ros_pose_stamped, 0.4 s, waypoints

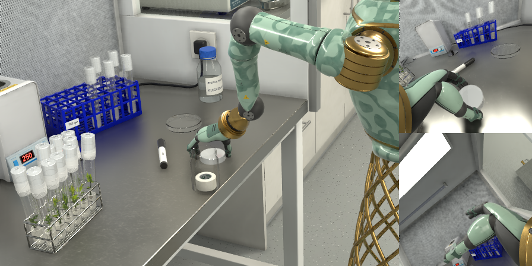R 416 -182 378, 37 93 2, 89 -37 27, 81, tips 13 -10 103, 18 89 104, 3 90 105. L 460 41 16, 18 -38 -90, -93 -37 -3, 60, tips 13 -3 105, 18 -75 106, 4 -75 106. Camera -230 1255 713, 46 -78 -42, -87 -48 -7
right_pose: {position: {x: 0.4165, y: -0.1820, z: 0.3778}, orientation: {x: -0.521, y: -0.466, z: -0.641, w: 0.315}}
right_gripper: {position: 0.0806}
right_thumb: {thumb_x: 0.0126, thumb_y: -0.0103, thumb_z: 0.1033}
right_index: {index_x: 0.0178, index_y: 0.0890, index_z: 0.1043}
right_middle: {middle_x: 0.0034, middle_y: 0.0896, middle_z: 0.1053}
left_pose: {position: {x: 0.4604, y: 0.0411, z: 0.0156}, orientation: {x: 0.806, y: -0.550, z: 0.188, w: 0.110}}
left_gripper: {position: 0.0596}
left_thumb: {thumb_x: 0.0127, thumb_y: -0.0028, thumb_z: 0.1052}
left_index: {index_x: 0.0180, index_y: -0.0747, index_z: 0.1057}
left_middle: {middle_x: 0.0035, middle_y: -0.0754, middle_z: 0.1055}

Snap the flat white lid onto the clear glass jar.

right_pose: {position: {x: 0.4164, y: -0.1820, z: 0.3778}, orientation: {x: -0.521, y: -0.467, z: -0.641, w: 0.315}}
left_pose: {position: {x: 0.4602, y: 0.0411, z: 0.0155}, orientation: {x: 0.806, y: -0.550, z: 0.188, w: 0.110}}
left_gripper: {position: 0.0401}
left_thumb: {thumb_x: 0.0133, thumb_y: -0.0152, thumb_z: 0.1044}
left_index: {index_x: 0.0171, index_y: -0.0670, index_z: 0.1053}
left_middle: {middle_x: 0.0036, middle_y: -0.0703, middle_z: 0.1047}
